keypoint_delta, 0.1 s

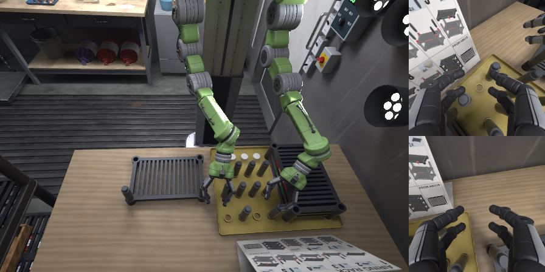R 96 757 289, -9 70 -70, -99 -1 12, 45, tips 18 -30 147, 18 31 147, -18 30 147, -18 -30 147. L 324 768 293, -49 70 -52, -73 -1 68, 44, tips 18 30 146, 18 -30 147, -18 -30 146, -18 30 146. Base. Camera 947, 5 79 61, 100 -7 0

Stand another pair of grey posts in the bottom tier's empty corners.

R544504493525499506515501493t500500500i500500500m500500500r500500500 L527506494500501500500500499t500500500i500500500m500500500r500500500 B500500500
